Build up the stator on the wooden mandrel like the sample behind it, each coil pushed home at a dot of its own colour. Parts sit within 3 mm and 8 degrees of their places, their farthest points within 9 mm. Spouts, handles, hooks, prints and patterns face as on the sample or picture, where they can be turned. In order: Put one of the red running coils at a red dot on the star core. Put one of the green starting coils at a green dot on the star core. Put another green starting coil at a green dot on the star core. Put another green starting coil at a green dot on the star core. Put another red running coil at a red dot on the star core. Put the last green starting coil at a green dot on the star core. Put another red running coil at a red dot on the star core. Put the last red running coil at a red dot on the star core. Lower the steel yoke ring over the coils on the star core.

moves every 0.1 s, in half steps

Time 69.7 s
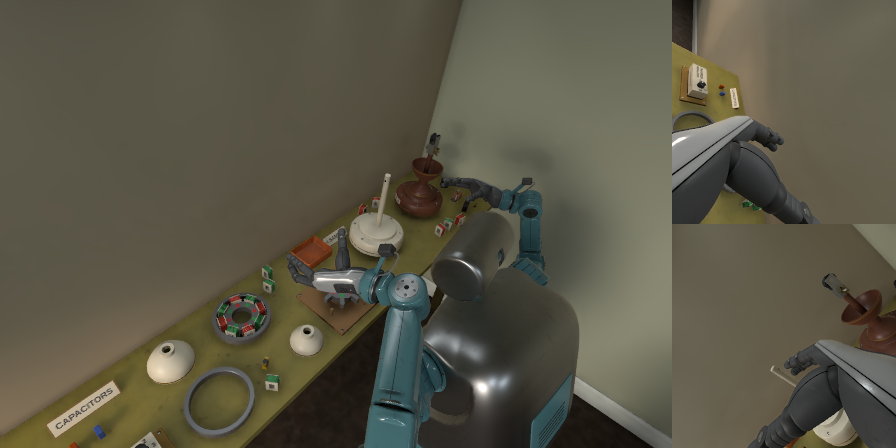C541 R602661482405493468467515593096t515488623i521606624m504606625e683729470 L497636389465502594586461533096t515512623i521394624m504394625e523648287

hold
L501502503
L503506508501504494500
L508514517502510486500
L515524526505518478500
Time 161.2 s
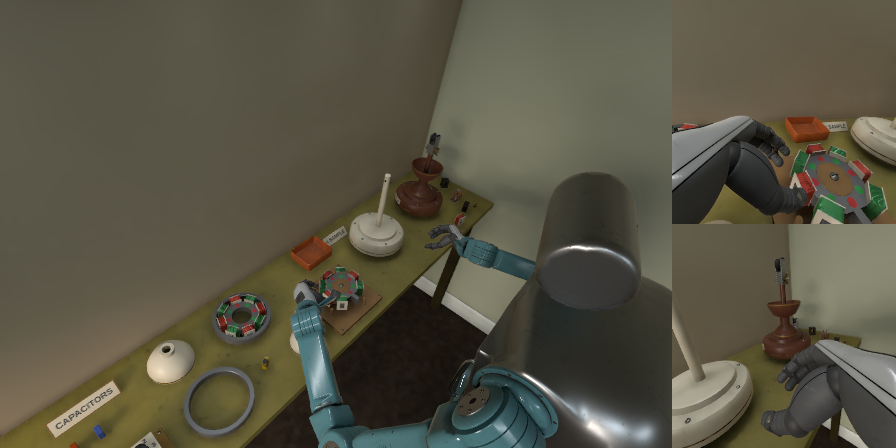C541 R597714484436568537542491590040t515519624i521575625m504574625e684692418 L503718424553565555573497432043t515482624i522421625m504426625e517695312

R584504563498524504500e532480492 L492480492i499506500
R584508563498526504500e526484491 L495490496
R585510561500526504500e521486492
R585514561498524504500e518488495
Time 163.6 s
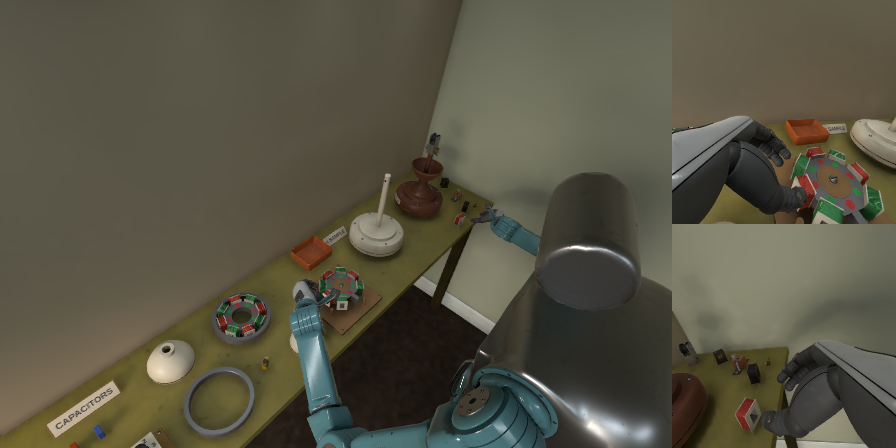C541 R652721525457564564583500556040t515519624i521575625m504574625e691685420 L503716423553565555573497432040t515481624i521426625m504426625e516694311

R494506508
R488516517498500499500
R480526526
R475534533
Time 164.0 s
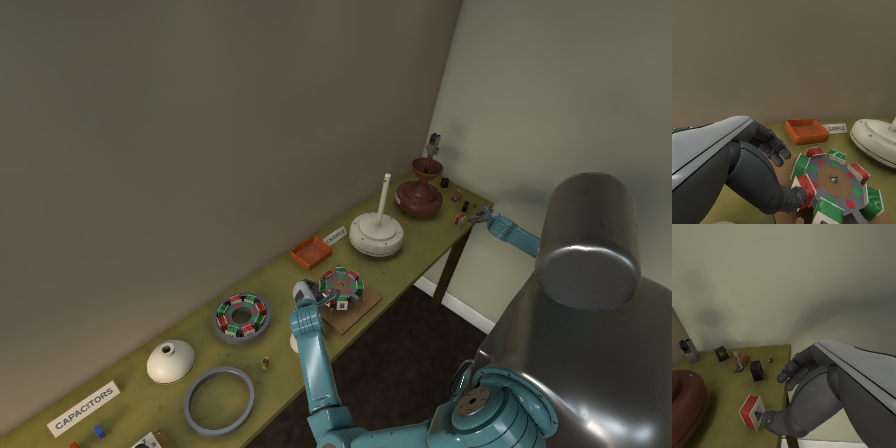C541 R649724528457564563583500556040t515519624i521575625m504574625e688686423 L503716423553565555573497432040t515481624i521426625m504426625e516694311

R474536535
R478534532
R481528529e467506525
R484522521e473502521
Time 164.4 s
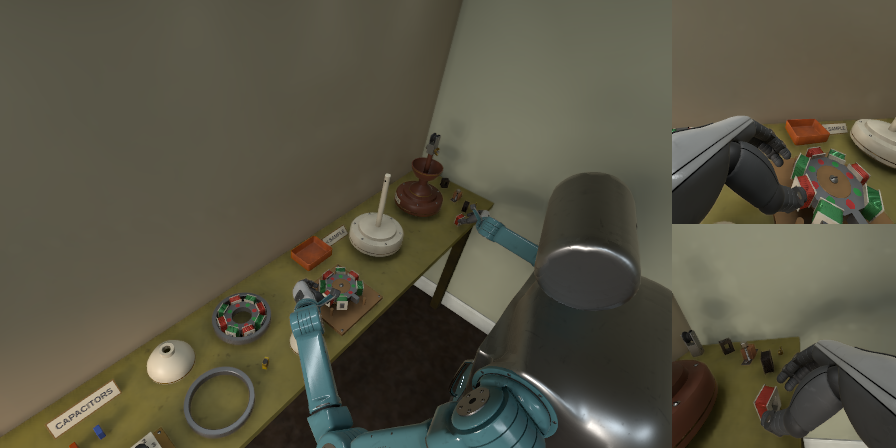C541 R644732535457564563583500556040t515519624i521575625m504574625e679689428 L503716423553565555573497432040t515481624i521426625m504426625e516695311

R488516517
R493512510
R498506506
hold
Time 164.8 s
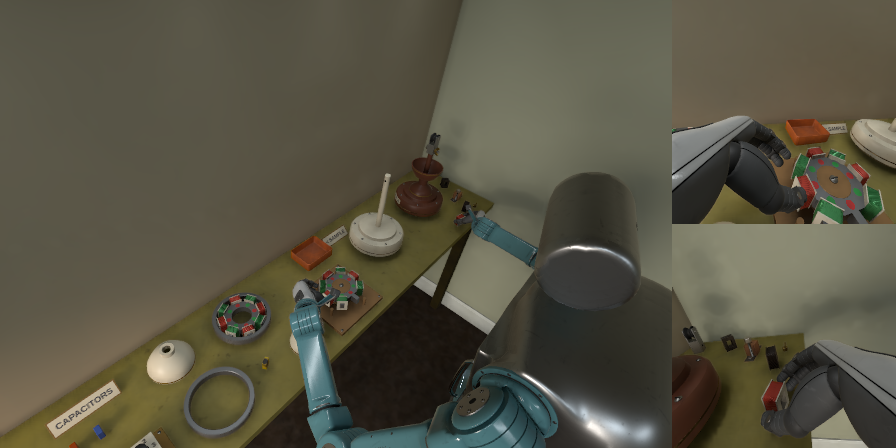C541 R642734537457565563583500556040t515519624i521575625m504574625e675690430 L503716423553565555573497432040t515481624i521426625m504426625e516694311

R500500500
hold
hold
Rt500505500i500495500m500496500 L500488500
L500476500
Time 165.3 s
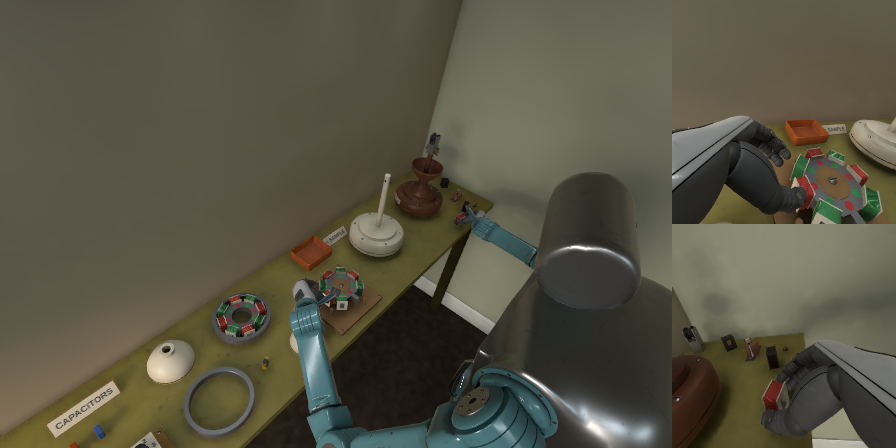C541 R642734537457564563583500556037t515521624i521573625m504572625e675690430 L503714423553565555573497432040t515481624i521426625m504426625e516694311

Ri500495500m500496500 L498468499
Rt500504500i500495500m500496500 L497464501
Rt500504500i500495500m500496500 L500466500
Rt500504500i500495500m500496500 L500472500
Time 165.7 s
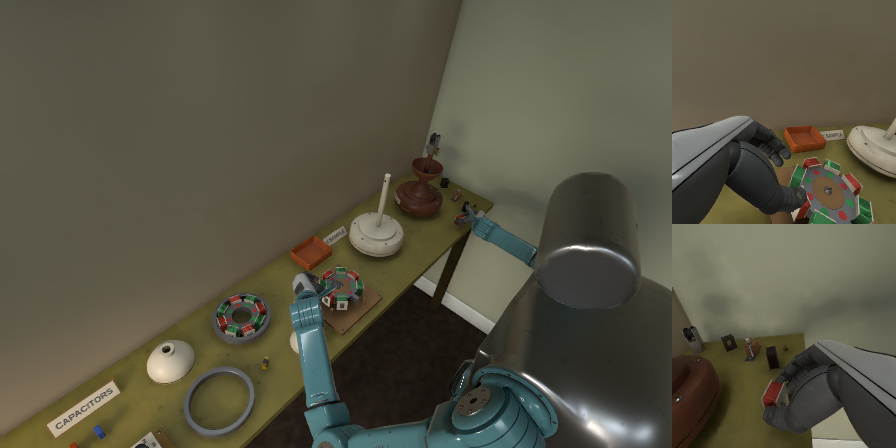C541 R642734537457564563583500556029t515524625i521568626m504568625e675690430 L503707423553565555573497432040t515481624i521426625m504426625e514693311

Rt500501500i500499500m501500500 L500484500
R500498500t500510497i500495498m500498499
R500490500t501519495i499489497m500496498 L500500500
R500480500t502524492i499485495m500493497
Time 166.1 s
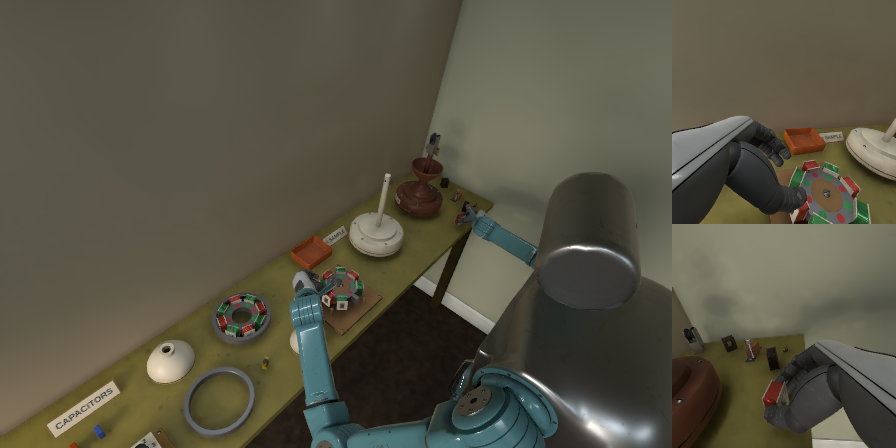C541 R642733537457565563583500556026t515526624i521567625m504568625e675690430 L503706423553565555573497432040t515481624i521426625m504426625e514692311

R498468499m500492497
R496460494i500484495
R492458483499498497500
R485462469498496499500
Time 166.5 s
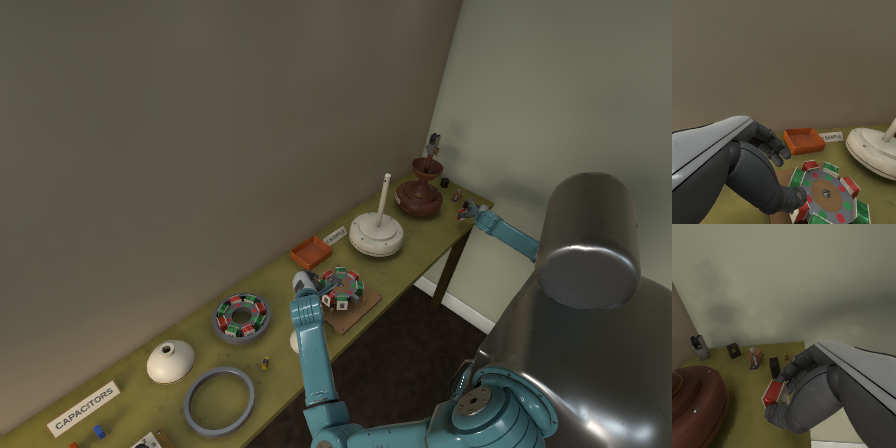C541 R641725535457565563582500557025t515527624i522567625m504568625e679688430 L503706423553565555573497432040t515481624i521426625m504426625e514692311

R476472450500494500500e529496478
R468482432500494500500e530502467
R463490419500492500500e525510458
R458496412499492502500e520514454
